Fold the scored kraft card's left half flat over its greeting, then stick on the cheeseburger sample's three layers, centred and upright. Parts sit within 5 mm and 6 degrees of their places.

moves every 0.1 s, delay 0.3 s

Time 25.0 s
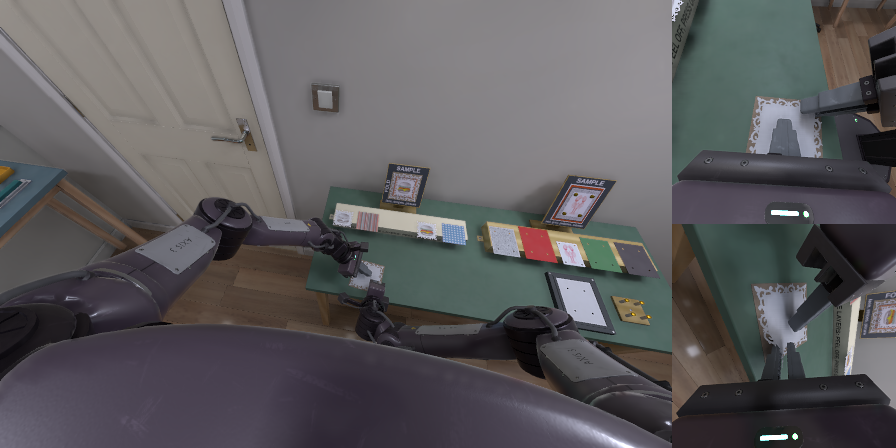C557 R536705322521568570519427565009e587610266 L532706331563575482472500404000e450595309

R496492490501500500500 L498501499
R497487497503500499523 L494494501
R495482500504500499500e494492515 L474483507e475482511
R493479501505500498500 L452474513e459473514
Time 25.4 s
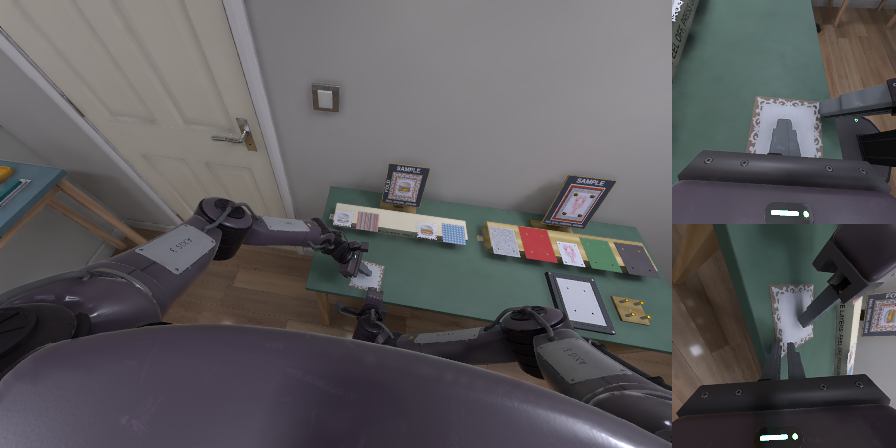C557 R533704314520568570519427566009e586610267 L532706331563576482472500404000e449595310

R492480500505500498500 L441474515
R492484502506500498500 L444479513
R496491510506500498500 L467486508
R501496521505499498500 L490493502
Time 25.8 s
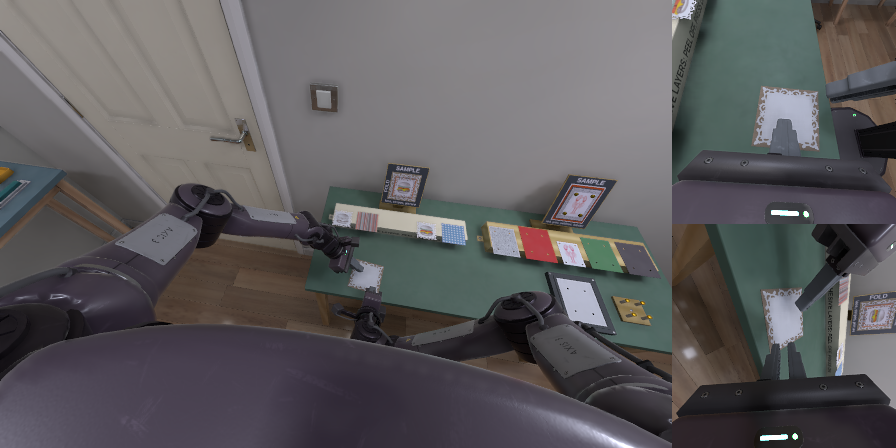C557 R530696314521564574518423561025e581607273 L517698334562577483472500404000e433585313

R506498536506498499500 L502497499
R509498548506497499500 L503498499
R509498554506496499500 L502498499
R509498556505496499500 L500498499
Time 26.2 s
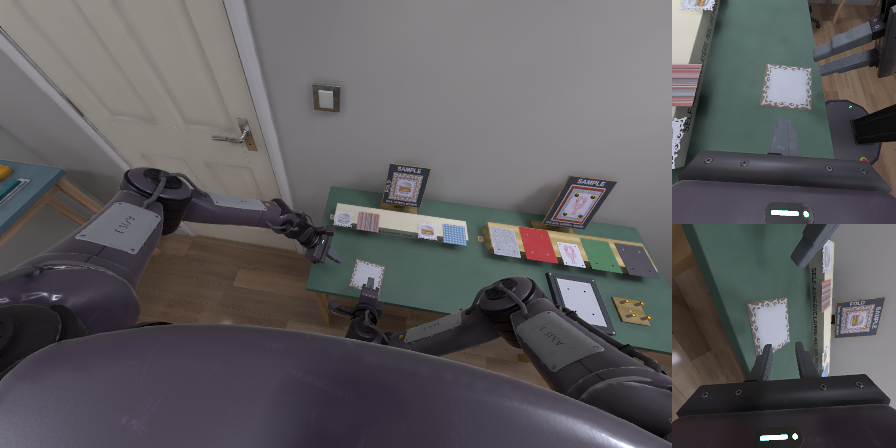C557 R530693321522557579515418555032e580606276 L506694338562576482472500404000e428581313

R508498552505496499500
R507499545505496499500
R506501537504497499500e489500505
R505503530503498500500e486501505
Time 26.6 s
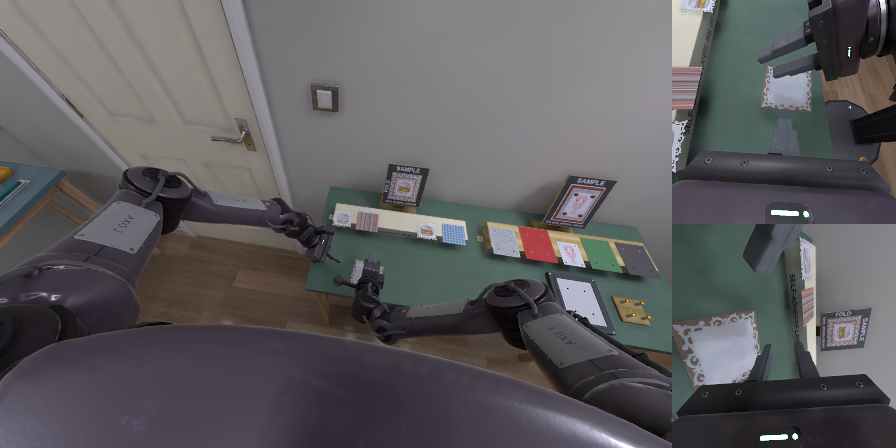C557 R533693345519549585511413548032e580606275 L506693338562576482472500404000e427581313

R503504523503498500500
R502504515
R501502507
hold
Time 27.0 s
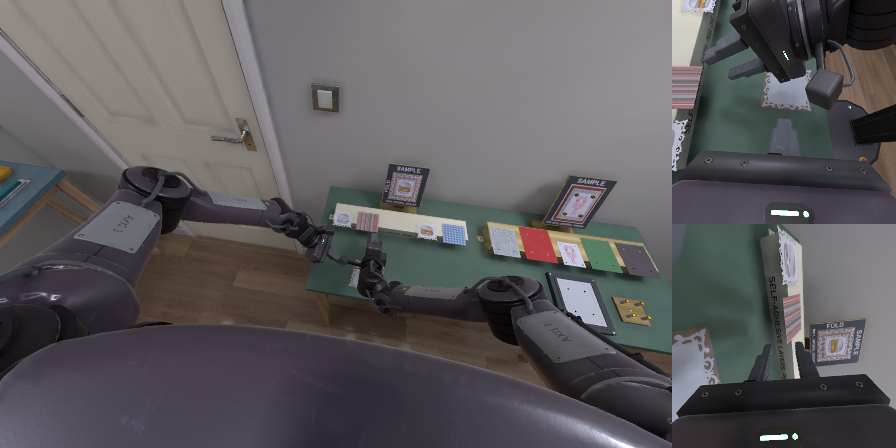C557 R536694361516544589508410543032e574606276 L506693338562576482472500404000e427581313

hold
hold
hold
L500499499
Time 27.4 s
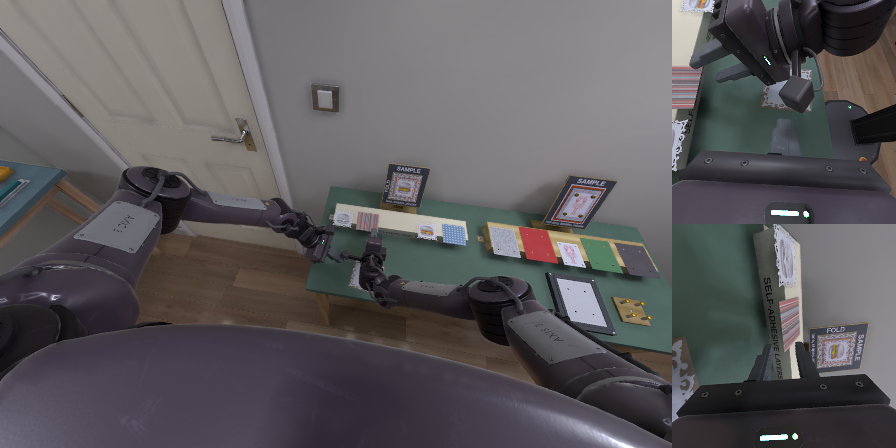C557 R536695364515543589507410542032e573607276 L506693338562576482472500404000e427581313

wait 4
R502500506
R503500514
R503500517
R503500515
R502500508
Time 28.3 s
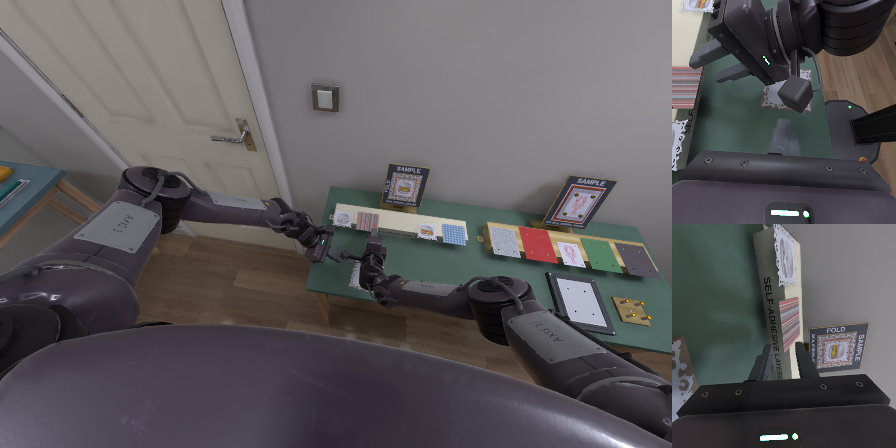C557 R536695367516543589507410542032e571607277 L506693338562576482472500404000e427581313

hold
hold
R502498499501500500468
hold
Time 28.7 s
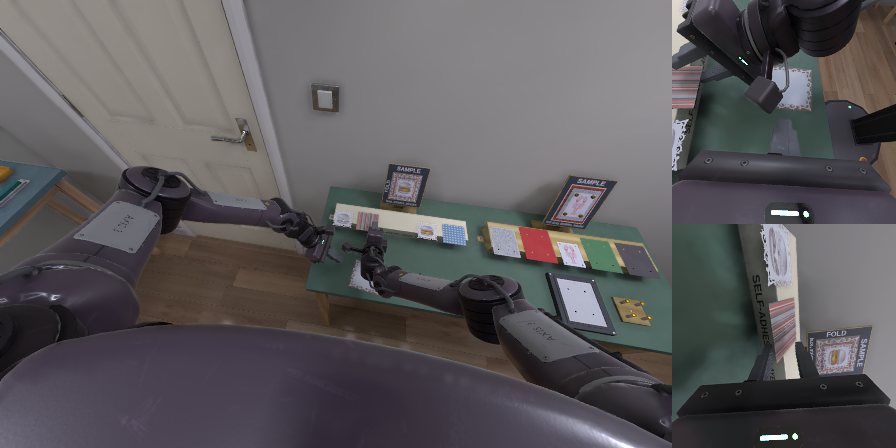C557 R537696372515543589507410542032e568607277 L506693337562576482472500404000e427581313

hold
hold
hold
R500499498
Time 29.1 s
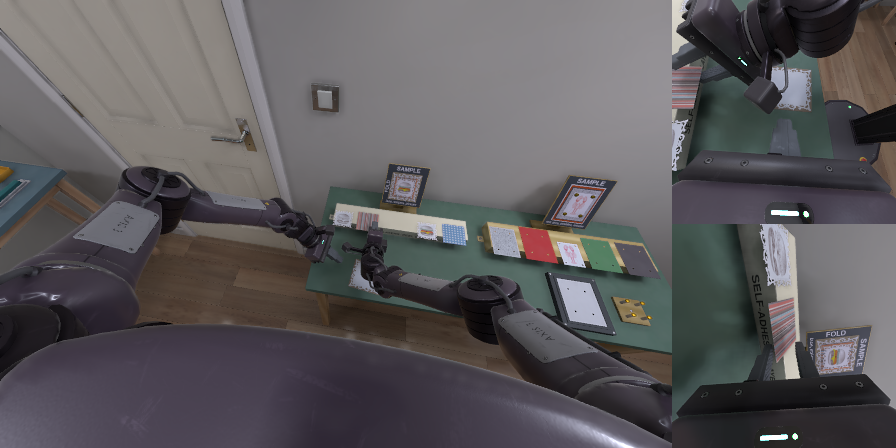C557 R537696372515542589507409542032e568607277 L506693338562576482472500404000e427581313

hold
hold
hold
hold
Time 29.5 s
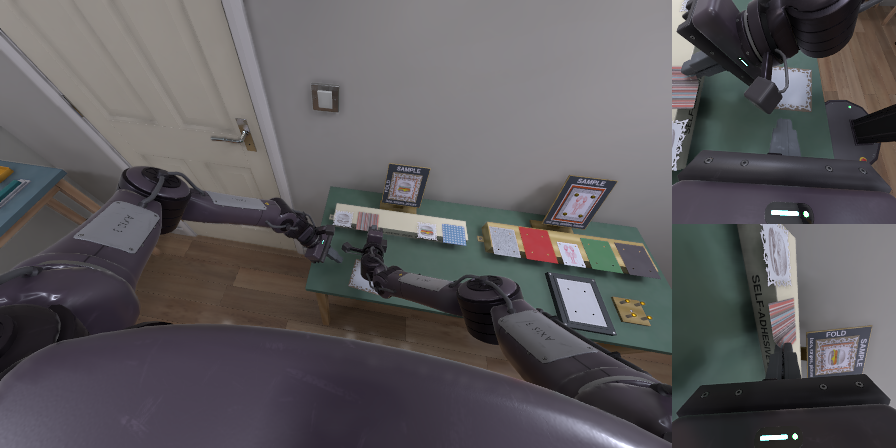C557 R537696372515542589507409542001e568607277 L506693337562576482472500404000e427581313

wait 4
R500496498498500492500 L500499499
R499493498497500484500
R499490497498500486500 L499498500
R499487496500500493500 L498497499
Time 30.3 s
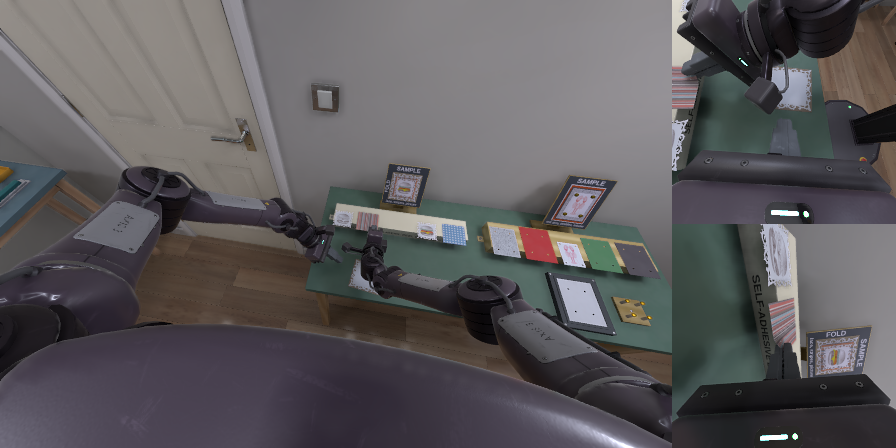C557 R537695372517543589503410543000e568607277 L506693337562576482472500404000e426581313

R499479494502500500500 L498497498
R498471490504499506500 L499497497
R499474483504499510500
R501486480503500511500e522493500 L502499497
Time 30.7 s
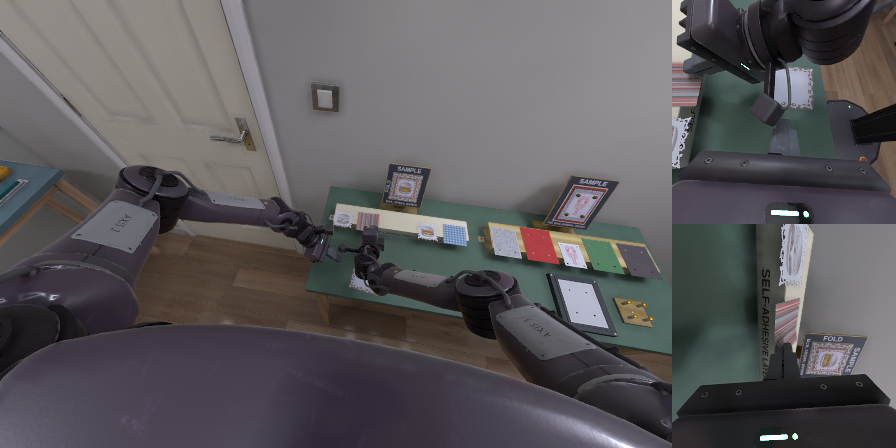C558 R537693370524544587492412547000e569605277 L505693336562576482472500404000e426580310

R499493474500501508500 L504501500
R499499464497502505500 L504502501
R498501450495504504500 L504501499
R499500441493506503500 L505500497
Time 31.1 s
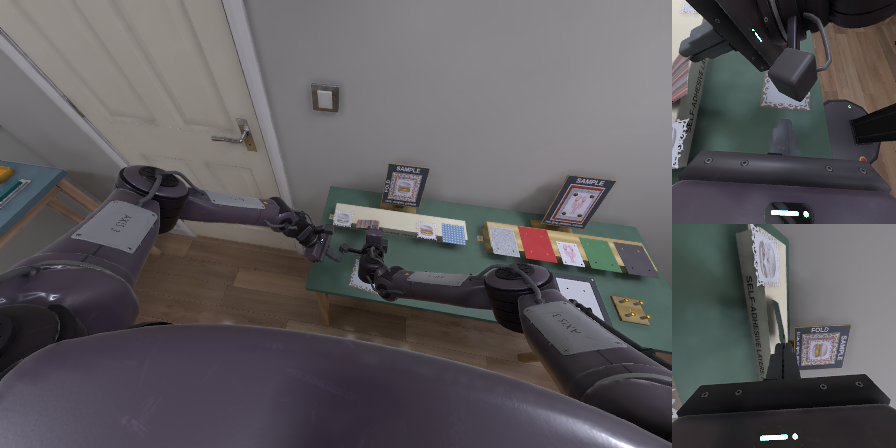C557 R536685364518544588504410544000e580601281 L506692338562576482472500404000e426581314

R499500444493506503500 L506500496
R500502453494505503500e506499497 L506500496
R500508466496503502500 L506501497
R501514479497502501500 L506501498
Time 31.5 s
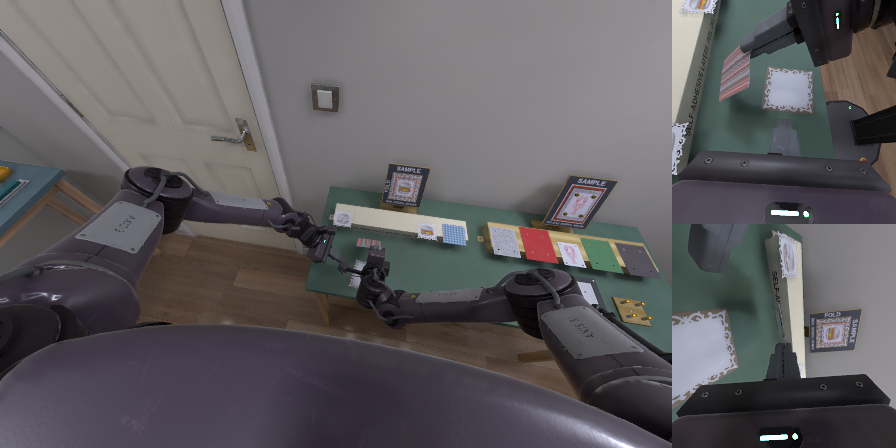C557 R536685340521554582512416552000e587601277 L508693337562576482472500404000e428581313

R500518484498502501500 L505501498
R499518486498501501500 L504500498
R497515487497500501500 L504500498
R497511488496500501500 L504500498500501500500
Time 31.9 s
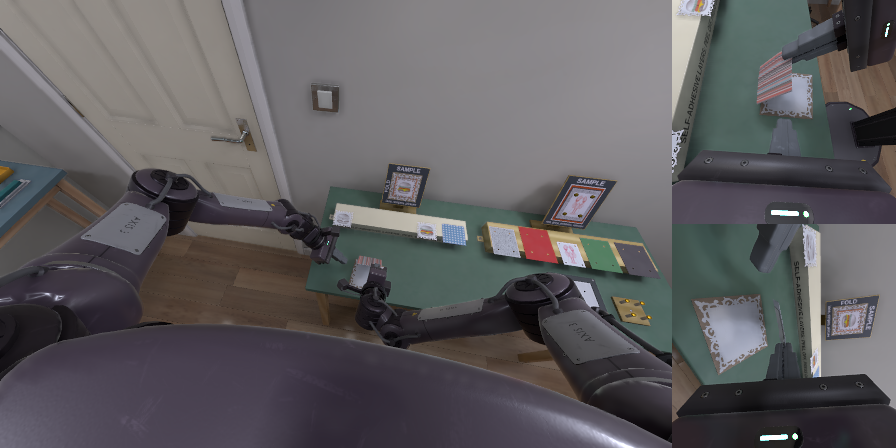C557 R536691329523558578517419556000e586603275 L510694337562576482472500404000e429582313

R498512488495500501500 L503500498
R497515489494500502500 L502500498
R498514492495500502500
R499512494496500501500
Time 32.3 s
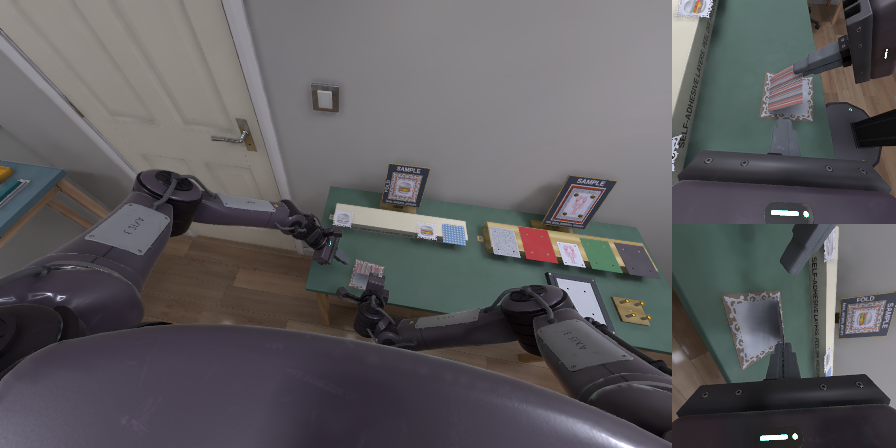C557 R535697324522563574518422561000e586606271 L512694337562576481471500404000e431583313

R499507497497500501500
hold
R500499499
hold
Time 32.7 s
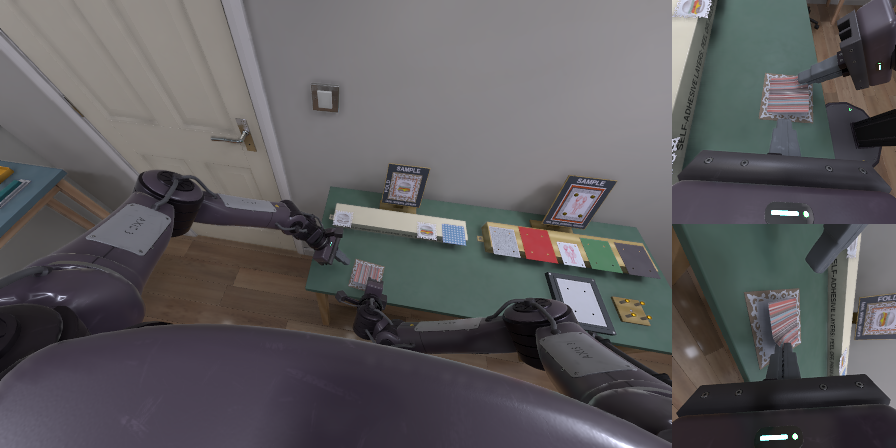C557 R534703322521568570519427565000e587609267 L512694336562576481471500404000e431583313

hold
hold
hold
hold
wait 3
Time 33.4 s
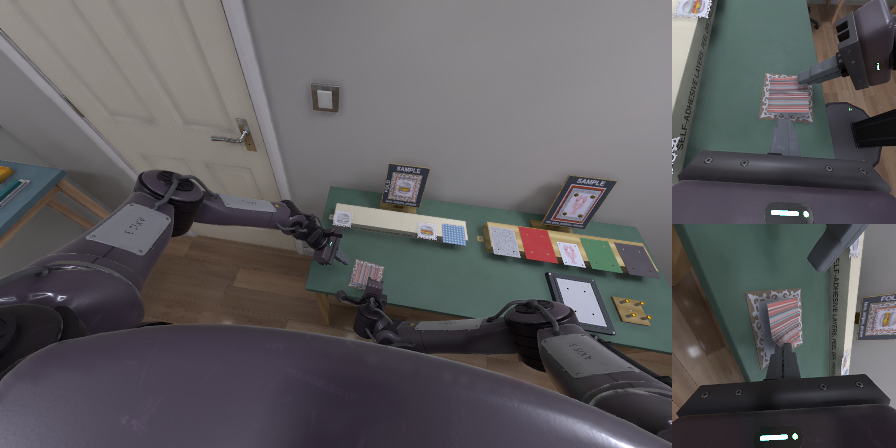C557 R534703322521569570519427566000e587609267 L512694336562576481471500404000e431583313

hold
R500502499 L513504495
R500504499500501499500 L526510491
R500505498 L536516487
R499504498 L538518487
R500502499 L532517489
L520515493
